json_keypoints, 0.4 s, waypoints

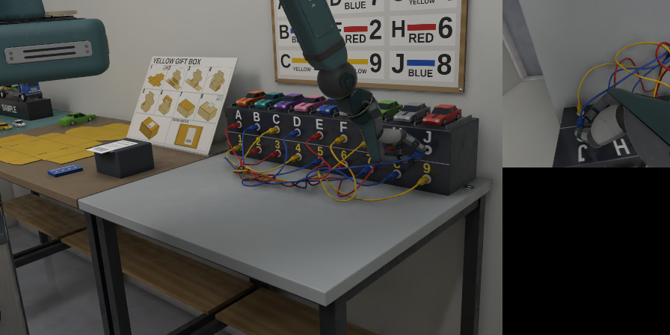R 740 -77 97, 89 -36 -28, -12 40 -91, 0, tips 16 37 124, 16 59 126, 7 45 62. Base. Camera -28 -909 407, 41 87 -28, 89 -44 -7
{"arm": {"points": [632.9, -34.2, 130.4, 741.2, -81.1, 106.3, 738.7, -73.0, 88.0], "thumb": [16.5, 36.9, 123.7], "index": [15.6, 58.7, 125.8], "middle": [6.7, 45.3, 62.5]}, "base": [0.0, 0.0, 0.000]}

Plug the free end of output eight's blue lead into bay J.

{"arm": {"points": [632.6, -42.7, 130.7, 744.7, -80.1, 107.6, 741.0, -74.2, 88.8], "thumb": [16.0, 46.7, 120.6], "index": [17.7, 45.9, 121.6], "middle": [6.7, 44.6, 62.5]}, "base": [0.1, 0.0, 0.000]}
